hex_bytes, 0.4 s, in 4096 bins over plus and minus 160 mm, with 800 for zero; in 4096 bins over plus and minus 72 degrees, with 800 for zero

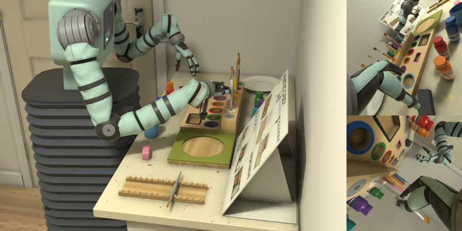R 176 633 1486, 93 24 29, -30 -1 95, 0, tips 13 30 104, 13 49 105, 6 37 56. L 27 661 1760, 0 100 0, -74 0 68, 80, tips 12 7 104, 18 -85 105, 3 -85 105. Base. Camera 780, -2 44 90, 100 3 0

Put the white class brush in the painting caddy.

9607F3854800800800FFF800800800800800800800800800800800800800800800047800800800800800800800800800800800800
